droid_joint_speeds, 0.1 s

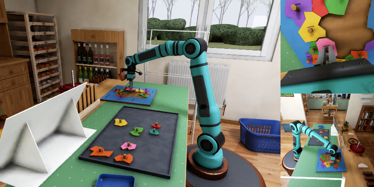R joints 31 14 96 0 69 -29, 679 -374 47, 0 0 -100, 3 100 0, 10. Camera 349 1089 527, 16 -93 -33, -98 -18 4

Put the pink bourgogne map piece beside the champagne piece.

[0.00, 0.01, 0.03, 0.00, -0.04, 0.00, 1.00]
